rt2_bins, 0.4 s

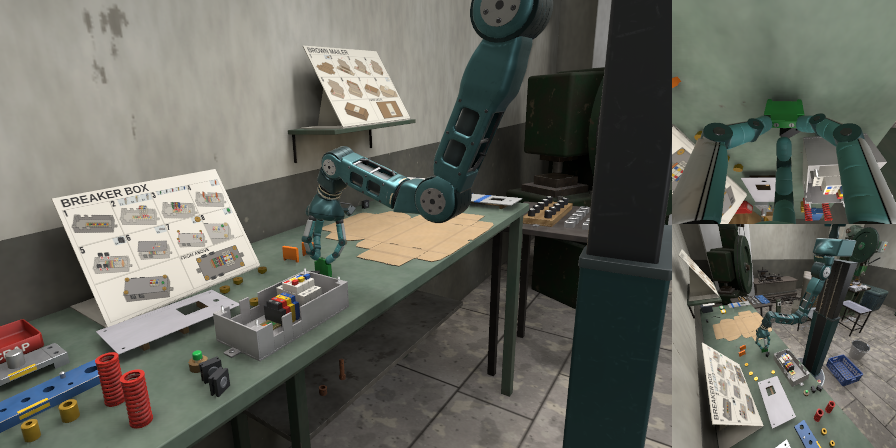R 519 0 62, 4 26 -96, -78 61 13, 25, tips 0 -25 152, 22 12 152, -11 6 148. Base. Camera -150 811 433, 58 -77 -27, -81 -59 -6

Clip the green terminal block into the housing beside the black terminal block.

0 129 128 146 128 128 128 238 128 128 128 128 128 128 128 128 128 128 128 128
